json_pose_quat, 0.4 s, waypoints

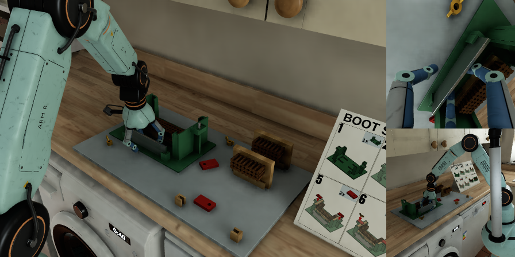R 467 199 48, 20 9 -98, 98 3 20, 60, tips 0 -36 147, 32 19 147, -35 20 147. Base. Camera -124 -482 658, 65 54 -53, 64 -77 2
{"arm": {"position": [0.467, 0.199, 0.048], "rotation": [0.042, 0.691, 0.715, 0.101], "gripper": 0.060, "thumb": [0.000, -0.036, 0.147], "index": [0.032, 0.019, 0.147], "middle": [-0.035, 0.020, 0.147]}, "base": [0.000, 0.000, 0.000]}

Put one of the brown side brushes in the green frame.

{"arm": {"position": [0.472, 0.186, 0.092], "rotation": [0.068, 0.687, 0.709, 0.144], "gripper": 0.089, "thumb": [0.000, -0.052, 0.146], "index": [0.045, 0.026, 0.147], "middle": [-0.046, 0.026, 0.147]}}
